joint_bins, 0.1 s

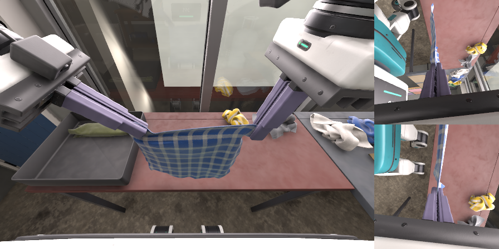R joints 121 44 -81 121 126 -99 -7, 300 -140 1079, 0 6 -100, 100 0 0, 2. L joints 144 67 -115 131 143 -59 146, 298 92 1093, 0 -68 -73, 100 1 0, 2. Torso joints 310. Base. Head 0 49. Camera 148 0 1276, 66 0 -75, 0 -100 0

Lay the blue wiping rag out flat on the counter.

126 129 127 130 126 129 128 0 127 129 127 129 126 130 128 0 128 128 128 128 128 128
